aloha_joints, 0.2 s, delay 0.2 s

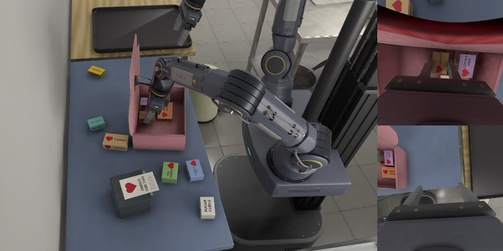R joints 28 -2 20 106 -16 55 -9, 428 -319 174, 34 3 -94, 9 -100 0, 91. L joints -14 51 26 84 -57 57 61, 543 -30 36, 30 -2 -95, -6 -100 0, 37. Torso joints 307. Base. Camera 523 818 926, -10 -66 -74, -99 7 7
[-0.248, 0.886, 0.460, 1.470, -0.996, 0.998, 1.060, 0.34, 0.487, -0.038, 0.352, 1.843, -0.288, 0.952, -0.164, 0.83, 0.307, 0.000, 0.000, 0.000]

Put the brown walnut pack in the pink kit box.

[-0.251, 0.902, 0.438, 1.488, -1.020, 0.963, 1.085, 0.40, 0.487, -0.037, 0.352, 1.842, -0.288, 0.952, -0.164, 0.83, 0.307, 0.000, 0.000, 0.000]
